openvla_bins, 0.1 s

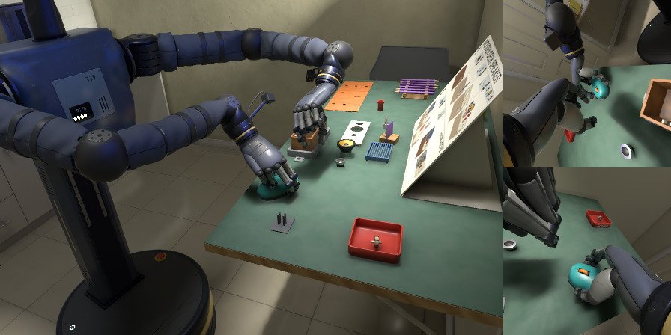R 77 38 894, 38 74 56, 48 36 -80, 50, tips 18 14 124, 25 78 125, 7 79 125, -10 43 56, -22 42 51. L 150 -65 904, 16 98 9, 88 -19 44, 18, tips 15 -24 124, 15 -70 125, 6 -44 74, -10 -40 66, -22 -39 59. Camera 491, -9 -87 -49

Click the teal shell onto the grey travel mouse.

128 125 126 128 128 128 92 128 128 128 128 128 128 128 128 128 128 128 128 128 128 128 128 128 128 128 128 128 48 128 128 128 128 128 128 128 128 128 128 128 128 128 128 128
